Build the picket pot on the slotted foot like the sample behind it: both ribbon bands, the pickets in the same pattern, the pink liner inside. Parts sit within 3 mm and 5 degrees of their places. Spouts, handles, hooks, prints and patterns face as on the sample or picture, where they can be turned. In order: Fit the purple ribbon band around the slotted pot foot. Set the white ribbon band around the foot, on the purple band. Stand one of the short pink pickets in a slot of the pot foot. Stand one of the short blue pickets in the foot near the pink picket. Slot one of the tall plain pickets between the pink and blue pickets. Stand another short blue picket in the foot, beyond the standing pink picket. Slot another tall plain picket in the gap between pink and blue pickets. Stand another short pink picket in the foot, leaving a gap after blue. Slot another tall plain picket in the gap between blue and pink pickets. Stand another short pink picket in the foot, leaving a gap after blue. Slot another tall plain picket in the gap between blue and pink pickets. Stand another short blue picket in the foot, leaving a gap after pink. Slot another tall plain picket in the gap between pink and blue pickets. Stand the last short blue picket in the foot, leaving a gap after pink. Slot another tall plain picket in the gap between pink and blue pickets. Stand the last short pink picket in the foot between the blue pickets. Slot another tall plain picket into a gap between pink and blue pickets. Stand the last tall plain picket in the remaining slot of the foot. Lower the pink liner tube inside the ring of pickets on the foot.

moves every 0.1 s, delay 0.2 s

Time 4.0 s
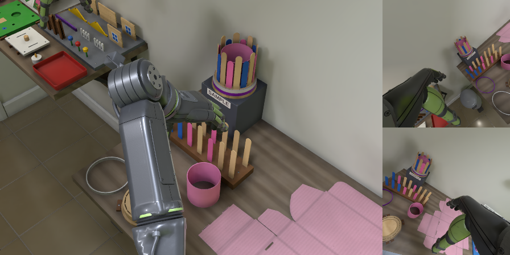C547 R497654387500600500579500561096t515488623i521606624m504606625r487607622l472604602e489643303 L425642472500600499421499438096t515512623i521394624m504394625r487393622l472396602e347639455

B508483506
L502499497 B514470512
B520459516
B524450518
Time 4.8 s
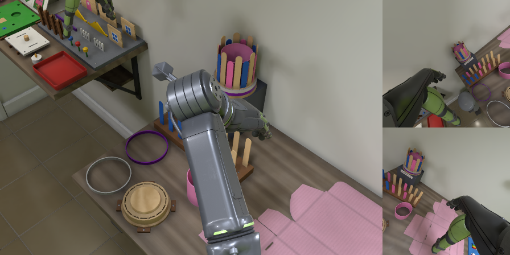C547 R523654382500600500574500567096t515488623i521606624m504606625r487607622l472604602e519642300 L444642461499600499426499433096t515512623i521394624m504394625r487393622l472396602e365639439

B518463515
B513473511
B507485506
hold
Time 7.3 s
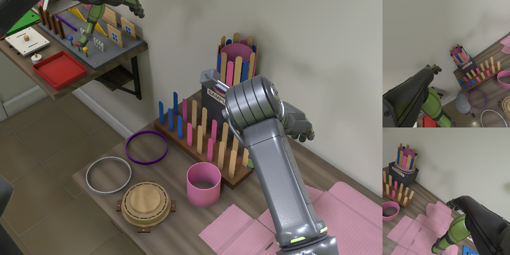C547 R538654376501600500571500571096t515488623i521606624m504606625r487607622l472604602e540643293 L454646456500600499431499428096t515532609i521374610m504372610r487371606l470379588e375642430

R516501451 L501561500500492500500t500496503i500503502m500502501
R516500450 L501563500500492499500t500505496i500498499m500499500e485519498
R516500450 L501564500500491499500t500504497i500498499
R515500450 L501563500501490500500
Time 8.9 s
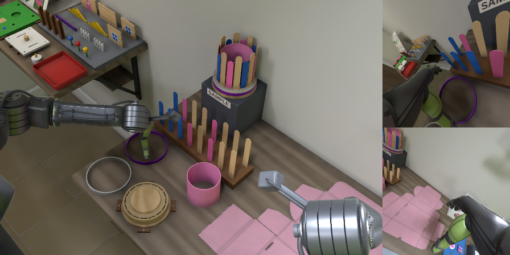C547 R555654329501600500571500571096t515488623i521606624m504606625r487607622l472604602e539649249 L465744463500600501512501401096t515534608i521373609m504372610r487372606l470379588e393682426

hold
L499501499
hold
hold
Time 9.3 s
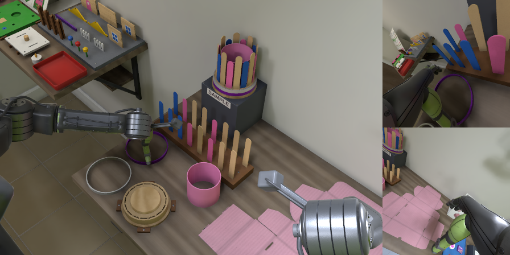C547 R555654329501600500571500571096t515488623i521606624m504606625r487607622l472604602e539649249 L465748463500600501513501401096t515534608i521373609m504372610r487372606l470379588e394683425

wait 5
R498501499 L499501500
hold
hold
hold
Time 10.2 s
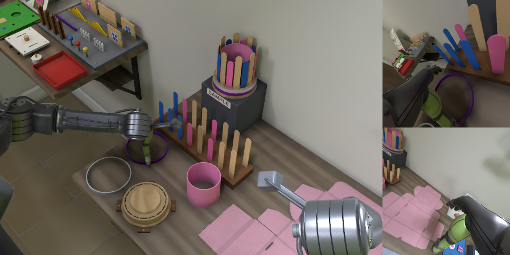C547 R555654329501600500571500571096t515488623i521606624m504606625r487607622l472604602e539649249 L465748463500600501513501401096t515534608i521373609m504372610r487372606l470379588e394683425

L499506499
L499511498
L500513498
L500510499
L499506500
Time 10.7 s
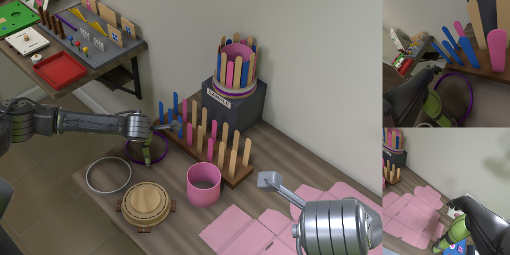C547 R555654329501600500571500571096t515488623i521606624m504606625r487607622l472604602e539649249 L464751463500600501513501401096t515534608i521373609m504372610r487372606l470379588e394685425

hold
R498500499
hold
Lt500497503i500506505m500505505r500505505l501506506
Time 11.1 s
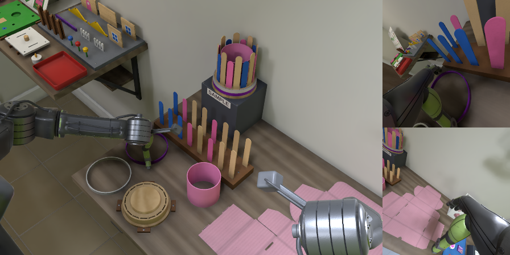C547 R555654329501600500571500571096t515488623i521606624m504606625r487607622l472604602e539649249 L465753463500600501513501401096t515534608i521373609m504372610r487372606l470379588e395685424

Lt500490508i500512509m500511509r500512509l502512511
Lt500488509i500512509m500512509r500512509l501512510
Lt500490506i500512508m500513508r500513508l500505504
Lt500500501i500501500m500510506r500508505l500503502
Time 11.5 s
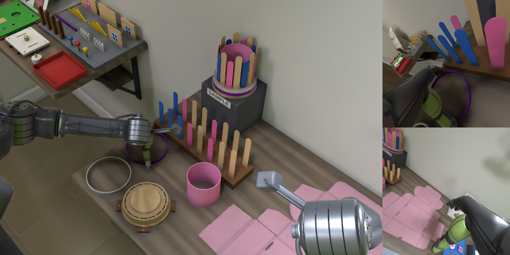C547 R554654329501600500571500571096t515488623i521606624m504606625r487607622l472604602e539649249 L465753463500600501513501401096t515528613i521380616m504379616r487379613l472388597e395685424

Lt500501498i500503501m500501499r500502501l500498499
Lt500500499i500502500
Lt500495502i500507504m500503500r500499500l500502501
L499500499t499494503i500509505m500505503
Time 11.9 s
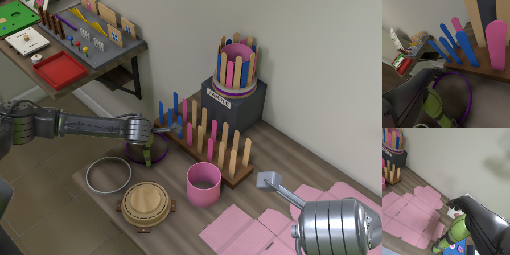C547 R554654329501600500571500571096t515488623i521606624m504606625r487607622l472604602e539649249 L465753463499600502513502401096t516526615i521383617m504383619r487387618l472391599e395685424

L499492499t499494503
L499482498500501500500t498494502i499511504m500506502r501503501l500501501
L500473488500506500500t498494502r501504501e491485507
L501471474500512500500t498494502i499512505m501507502
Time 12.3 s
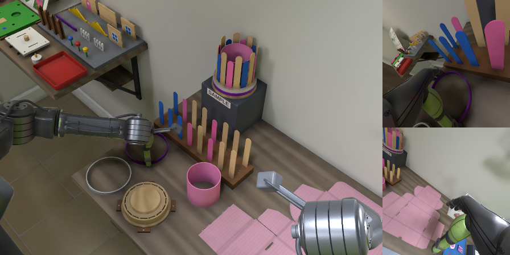C547 R554654329501600500571500571096t515488623i521606624m504606625r487607622l472604602e539649249 L465751462500600502513502401096t516523617i522382618m504382620r487386618l472393600e394684425

L501480458500520500500t497493502i499513505
L501493446500526500500
L502501441499529500500t497491503i499514506m500508502
L502502439499530501500
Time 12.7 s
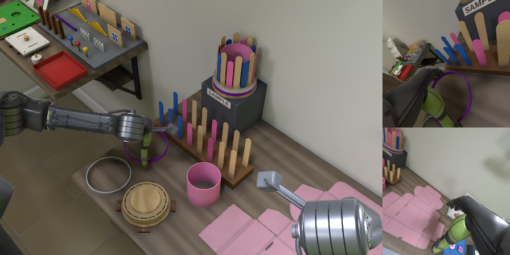C547 R554654329501600500571500571096t515488623i521606624m504606625r487607622l472604602e539649249 L465741449500600502490502400096t516522617i521382618m504383620r487386618l472394601e386680427

L503501440500529500500e492499500
L502501443500527500500
L502502452499523500500
L501503463499518500500
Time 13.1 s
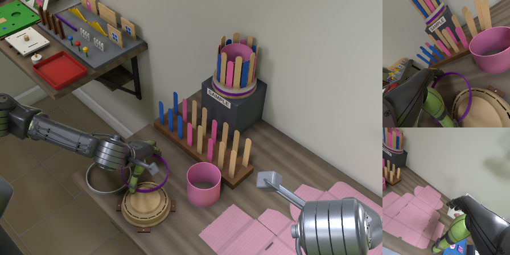C547 R554654329501600500571500571096t515488623i521606624m504606625r487607622l472604602e539649249 L467741424501600502450502414096t515523617i521383618m504383620r487387618l472394601e383680427

L500506479499511500500
L500508491
L500507497500501500500
hold
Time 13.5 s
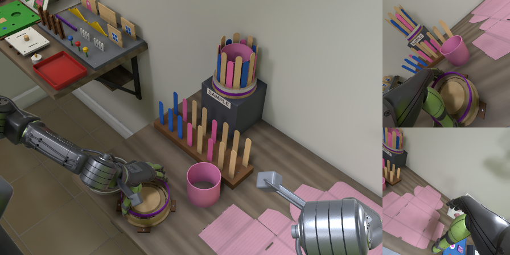C547 R554654329501600500571500571096t515488623i521606624m504606625r487607622l472604602e539649249 L468742411500600501431501427096t515523617i521383618m504383620r487387618l472394601e383682426

hold
Lt498491503m501507502r501504502
hold
hold
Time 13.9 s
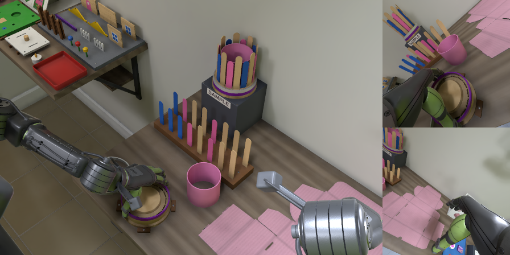C547 R554654329501600500571500571096t515488623i521606624m504606625r487607622l472604602e539649249 L468743410500600501431501428096t515523617i521383618m504383620r487387618l472394601e383682426

Li498514505r501506502
hold
L499501500
hold
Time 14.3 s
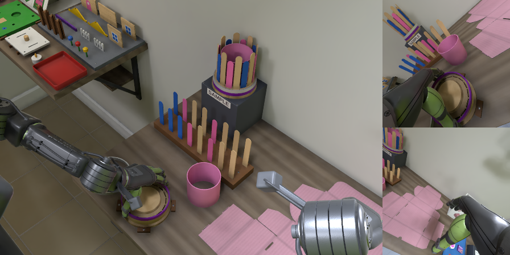C547 R554654329501600500571500571096t515488623i521606624m504606625r487607622l472604602e539649249 L468743410501600501431501427096t515523617i522383619m504383620r488387619l472394601e383682426

hold
hold
L499501500499500498500
L498501500499500497500
L498501500499500497500
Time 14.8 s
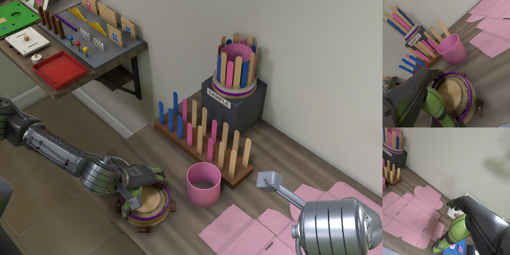C547 R554654329501600500571500571096t515488623i521606624m504606625r487607622l472604602e539649249 L468744410502600501431502428096t516523617i521383619m504383620r488388619l472394601e382682426

L499501500499500498500
L499501500499500498500
L499502500t497491503m501506501
L499502500
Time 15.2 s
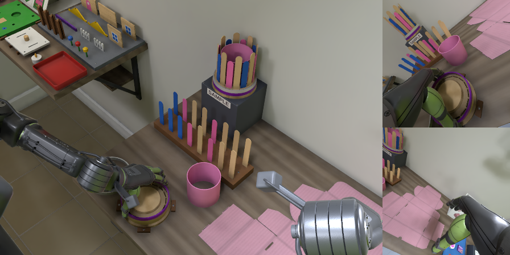C547 R554654329501600500571500571096t515488623i521606624m504606625r487607622l472604602e539649249 L468744410505600499431503427096t516523617i521383619m504383620r488388619l472394601e380682426

L499503500
L499505500
L499507500
hold
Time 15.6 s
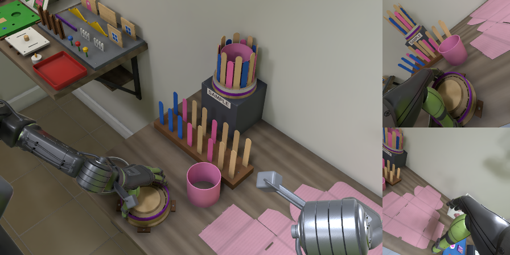C547 R554654329501600500571500571096t515488623i521606624m504606625r487607622l472604602e539649249 L468745411505600499431503427096t515523617i521383619m504384620r488388619l472394601e379683425

hold
L500501500
hold
L499502499
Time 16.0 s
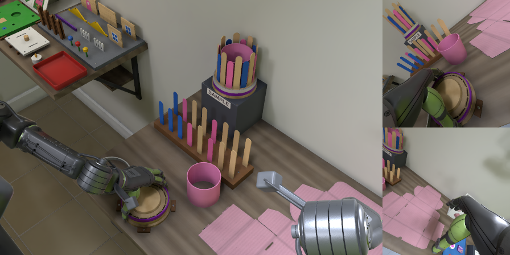C547 R554654329501600500571500571096t515488623i521606624m504606625r487607622l472604602e539649249 L468746411505600499431503427096t515523617i521383619m504384620r488388619l472394601e380683425

L499505499
L499509499
L500512500
L500512500e502502500
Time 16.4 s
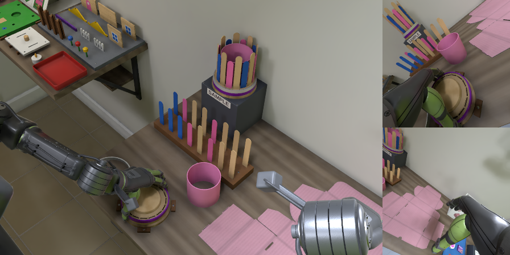C547 R554654329501600500571500571096t515488623i521606624m504606625r487607622l472604602e539649249 L468748410505600499431503427096t515523617i521383619m504384620r488388619l472394601e380684425

L499507500
hold
hold
hold
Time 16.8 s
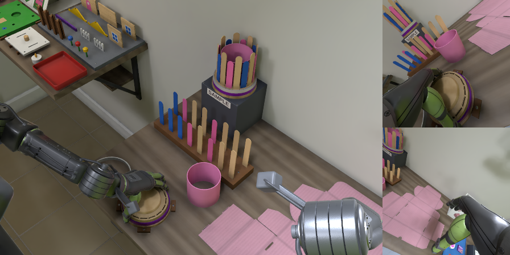C547 R554654329501600500571500571096t515488623i521606624m504606625r487607622l472604602e539649249 L468750411506600500431504427096t515523617i521383618m504383620r488388619l472394601e380685425

Lt499496502i499507503m501503501r501503501
Lt500499500i500500501m500500501r500500501
Lt500502499i500498499m500498499r500498499l500498498
Lt504504497i500497497m500496496r500496497l500496497
Lt500508494i500492491m500495493r500490492l499485488
Lt499510489i499493491m500490491r500486489
Lt495508490i499493490
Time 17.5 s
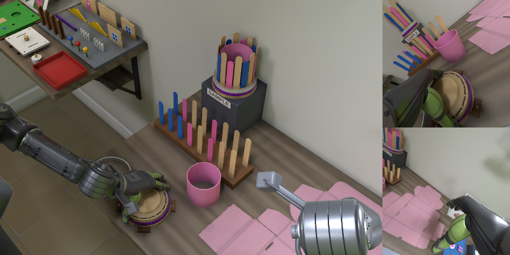C547 R554654329501600500571500571096t515488623i521606624m504606625r487607622l472604602e539649249 L468750411506600500431504427096t518527615i522379617m504380618r487384617l472391599e380685425

Lt496503493i500497496m500495497r500494495l499496495
Li500499500l499496495
Lt500500499i500501502
Lt502500499
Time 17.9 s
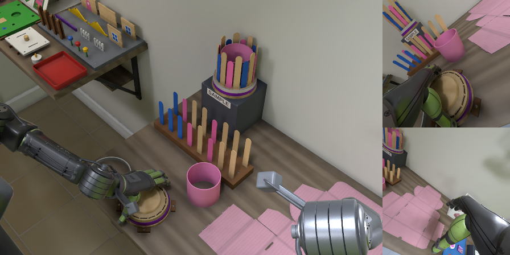C547 R554654329501600500571500571096t515488623i521606624m504606625r487607622l472604602e539649249 L468751410505600499431503427096t513536605i521371607m504372610r487371607l471380590e380685425

Li500501501
L500495500t503500500
L500485500
L494477504t502500501
L484474512t501499502
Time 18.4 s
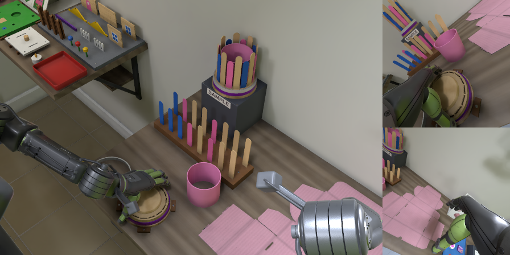C547 R554654329501600500571500571096t515488623i521606624m504606625r487607622l472604602e539649249 L468749411505600499431503427096t514535606i521372609m504371610r487371607l471379589e380684425

L472479524500501501500l499497497
L461491534501502502500e453473499
L454499540501502502500e450471494
L453501542501501502500
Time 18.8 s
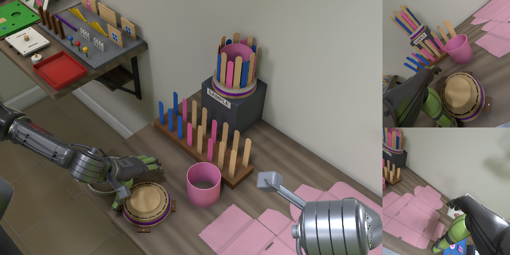C547 R554654329501600500571500571096t515488623i521606624m504606625r487607622l472604602e539649249 L459739418504600500431503428096t515534608i521372609m504371610r487371607l470378587e366675426

L460508536501501502500
L473519524
L485524512
L495519504
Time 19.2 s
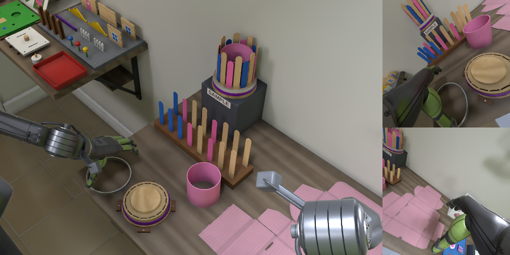C547 R554654329501600500571500571096t515488623i521606624m504606625r487607622l472604602e539649249 L441741434501600501429502430096t515534608i521372609m504371610r487371607l470377586e351667422

L499511500
L500505499
hold
hold
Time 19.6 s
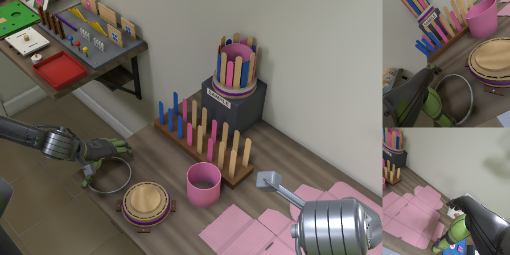C547 R554654329501600500571500571096t515488623i521606624m504606625r487607622l472604602e539649249 L439748436501600501429502430096t515534608i521372609m504371610r487371607l470377586e351668422

hold
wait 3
L499507499
L499512499500500501500
L499513499
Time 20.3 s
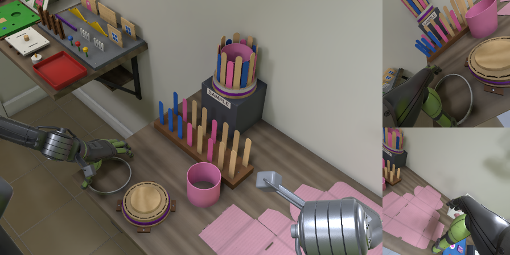C547 R554654329501600500571500571096t515488623i521606624m504606625r487607622l472604602e539649249 L439749436501600501429502430096t515534608i521372609m504371610r487371607l470377586e351669422

L500510500
L499507500
hold
hold
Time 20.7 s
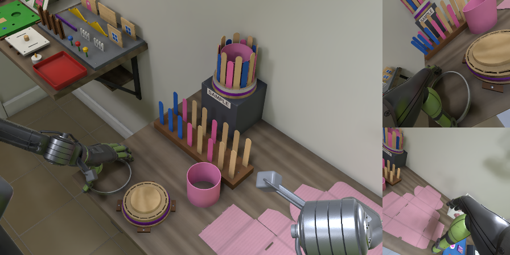C547 R554654329501600500571500571096t515488623i521606624m504606625r487607622l472604602e539649249 L439753435500600501429501430096t515534608i521372609m504371610r487371607l470377586e352671422

L500500499
Lt500498503i500507506m500507505r500507505l502506506
L500500500t500490509i500513510m500513510r500513510l502511511
L500500500t500489508i500514509m500512509r500513509l501512511
Lt500490506i500514509m500512508r500512508l500511509
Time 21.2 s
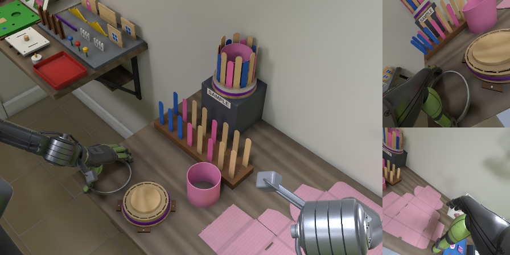C547 R554654329501600500571500571096t515488623i521606624m504606625r487607622l472604602e539649249 L439753435500600501429501430096t515531612i521378614m504378615r487377611l472384593e352671422

Lt500497502i500502501m500501499r500505503l500503502
Lt500500499i500504501
hold
Lt500494502i500507503m500504502l500502502
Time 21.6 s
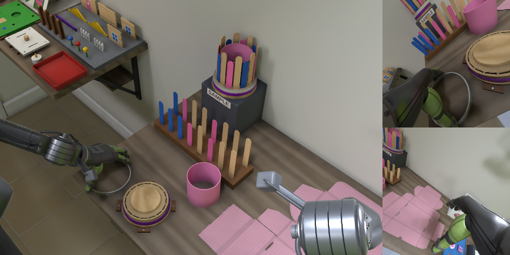C547 R554654329501600500571500571096t515488623i521606624m504606625r487607622l472604602e539649249 L439753435501600501429501430096t515527615i521383618m504383618r487387618l472391599e352671422

L500500499t500493503m500505503r500501500
L500492499t499494503i499508504m500505503
L501482498i499510504m500506502r500503501
L508473492t497496502i499512505
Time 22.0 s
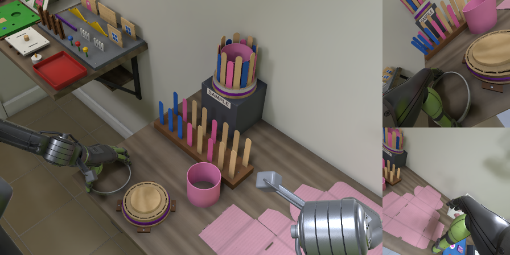C547 R554654329501600500571500571096t515488623i521606624m504606625r487607622l472604602e539649249 L439751435500600501429501430096t517523617i521382618m504383619r487386617l472393601e352670422

L518472483t497495502m501507502r501503501
L530482473e527506510
L539494465500499500500t498492503i499512505r501503501e542516512
L543500462500498500500e550522510
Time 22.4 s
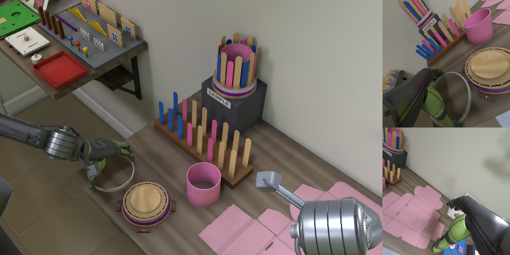C547 R554654329501600500571500571096t515488623i521606624m504606625r487607622l472604602e539649249 L446741429501600501429501429096t516523617i521383618m504383619r487387618l472393601e356670424

L542501462
L534501468500499500500
L525502476500499500500
L514506486r501504502
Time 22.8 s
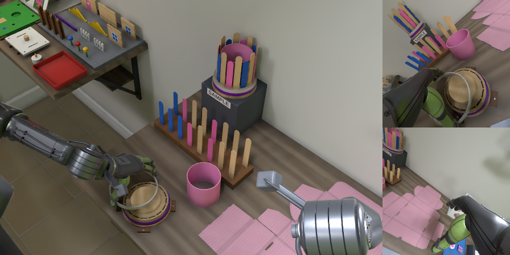C547 R554654329501600500571500571096t515488623i521606624m504606625r487607622l472604602e539649249 L464741414500600501431501428096t515524617i521384619m504384619r487387618l472393601e377679427

L506508494
L501507499
Li499511504r500505502
hold
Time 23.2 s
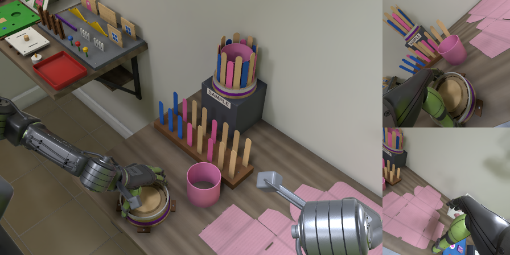C547 R554654329501600500571500571096t515488623i521606624m504606625r487607622l472604602e539649249 L468743410500600501431501427096t516524617i521384619m504384620r488387618l472393601e383682426

hold
Lr501506502
Lt497492502
hold
hold
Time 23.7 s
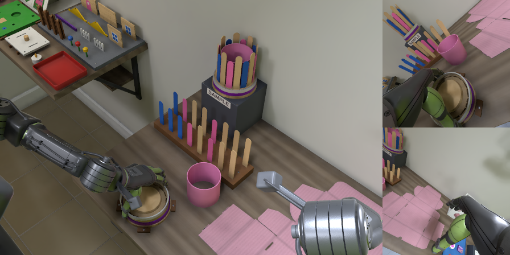C547 R554654329501600500571500571096t515488623i521606624m504606625r487607622l472604602e539649249 L468743410500600501431501428096t516523617i521383618m504384620r487388619l472393601e383682426

L500501500500500499500
L501502500499500498500
L500502500499500498500
L500502501499500498500t496494502m501507502r501507502
L500502500
L499503500
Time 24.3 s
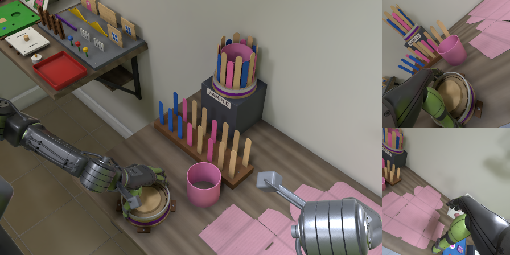C547 R554654329501600500571500571096t515488623i521606624m504606625r487607622l472604602e539649249 L468744410503600500431502428096t516523617i521383618m504383620r487388619l472393601e381683426

L499505500
L499507500
hold
hold
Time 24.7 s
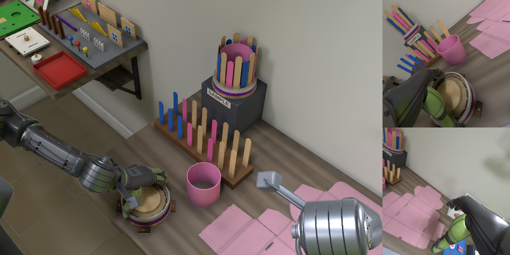C547 R554654329501600500571500571096t515488623i521606624m504606625r487607622l472604602e539649249 L468745410503600500431502428096t516524617i521384619m504384620r487388619l472393601e381683425

hold
L500505499t495494501r502507502
L500508500
L499507500
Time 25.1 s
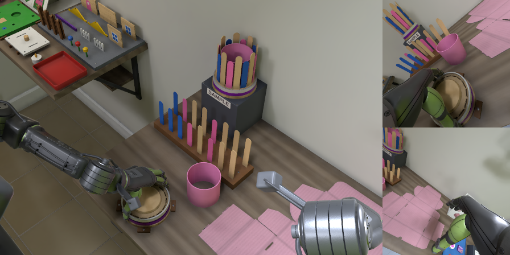C547 R554654329501600500571500571096t515488623i521606624m504606625r487607622l472604602e539649249 L469746410504600500431502428096t516523617i521384619m504384620r487388619l472393601e381684425

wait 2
Lt499498501i499506502m500503501r501504502
Lt500501500i500501500m500501500r500501500
Lt500502499i500498499m500498499r500498499l500498498
Lt500504497i500496497m500496497r500496497l500496497
Lt500507495i500490491m500490492r500488491l499486487
